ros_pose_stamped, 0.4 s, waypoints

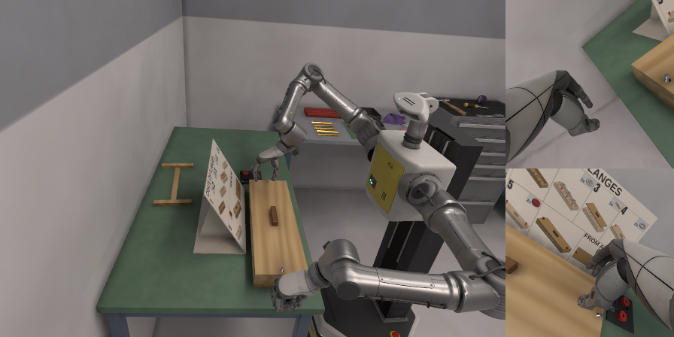R 580 -127 136, 0 4 -100, 100 -6 0, 53, tips 13 14 135, 24 88 136, 6 78 133, -11 82 130. L 598 478 103, 0 0 -100, -100 8 0, 14, tips 15 -29 134, 16 -72 135, 7 -47 80, -11 -43 71. Base. Camera 799 1021 866, -12 -85 -51, -99 10 7
right_pose: {position: {x: 0.5800, y: -0.1265, z: 0.1365}, orientation: {x: -0.729, y: -0.684, z: -0.013, w: 0.015}}
right_gripper: {position: 0.0527}
right_thumb: {thumb_x: 0.0126, thumb_y: 0.0143, thumb_z: 0.1348}
right_index: {index_x: 0.0239, index_y: 0.0883, index_z: 0.1364}
right_middle: {middle_x: 0.0059, middle_y: 0.0780, middle_z: 0.1326}
right_ring: {ring_x: -0.0112, ring_y: 0.0817, ring_z: 0.1303}
left_pose: {position: {x: 0.5983, y: 0.4781, z: 0.1031}, orientation: {x: 0.677, y: -0.736, z: 0.002, w: 0.000}}
left_gripper: {position: 0.0138}
left_thumb: {thumb_x: 0.0151, thumb_y: -0.0294, thumb_z: 0.1345}
left_index: {index_x: 0.0162, index_y: -0.0720, index_z: 0.1351}
left_middle: {middle_x: 0.0071, middle_y: -0.0468, middle_z: 0.0798}
left_ring: {ring_x: -0.0107, ring_y: -0.0430, ring_z: 0.0714}
base: {forward: 0.0000, left: 0.0000, turn_left: 0.000}

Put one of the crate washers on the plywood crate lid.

right_pose: {position: {x: 0.5806, y: -0.1268, z: 0.1373}, orientation: {x: -0.729, y: -0.684, z: -0.016, w: 0.018}}
right_gripper: {position: 0.0728}
right_thumb: {thumb_x: 0.0084, thumb_y: -0.0101, thumb_z: 0.1336}
right_index: {index_x: 0.0173, index_y: 0.1124, index_z: 0.1349}
right_middle: {middle_x: 0.0063, middle_y: 0.0477, middle_z: 0.0813}
right_ring: {ring_x: -0.0111, ring_y: 0.0433, ring_z: 0.0724}
left_pose: {position: {x: 0.5994, y: 0.4791, z: 0.1029}, orientation: {x: 0.677, y: -0.736, z: 0.002, w: 0.000}}
left_thumb: {thumb_x: 0.0148, thumb_y: -0.0286, thumb_z: 0.1338}
left_index: {index_x: 0.0161, index_y: -0.0718, index_z: 0.1351}
left_middle: {middle_x: 0.0069, middle_y: -0.0471, middle_z: 0.0797}
left_ring: {ring_x: -0.0108, ring_y: -0.0430, ring_z: 0.0715}
base: {forward: -0.0005, left: 0.0003, turn_left: 0.000}
